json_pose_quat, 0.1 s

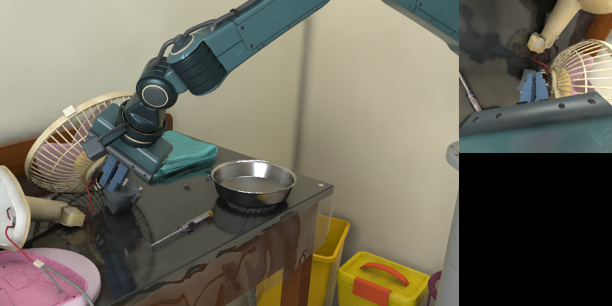R 647 37 71, 37 -44 -82, 81 -27 51, 5. Camera 536 856 426, -8 -93 -35, -100 7 4
{"arm": {"position": [0.647, 0.037, 0.071], "rotation": [0.299, 0.797, 0.523, 0.035], "gripper": 0.005}}

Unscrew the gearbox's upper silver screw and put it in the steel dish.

{"arm": {"position": [0.649, 0.036, 0.072], "rotation": [0.288, 0.873, 0.385, 0.085], "gripper": 0.007}}
